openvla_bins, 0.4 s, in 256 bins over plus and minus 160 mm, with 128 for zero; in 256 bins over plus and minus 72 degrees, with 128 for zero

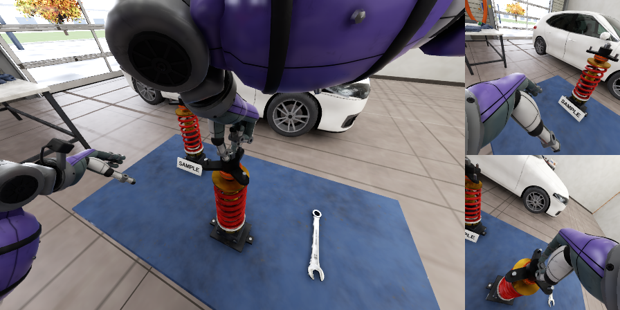R -4 -8 319, -1 77 64, 59 -51 62, 7, tips 13 31 124, 17 60 125, 6 45 63, -10 43 55. L -306 39 441, 48 31 82, 66 48 -58, 96, tips 15 12 123, 21 -105 124, 4 -106 126, -12 -107 122. Base. Camera 1266, 0 -76 -65

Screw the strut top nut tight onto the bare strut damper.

128 128 128 128 138 136 25 125 114 132 127 141 132 128 128 128 128 128 128 128 128 128 128 128 128 255 128 128 128 128 128 128 128 128 128 128 128 128 128 128 128
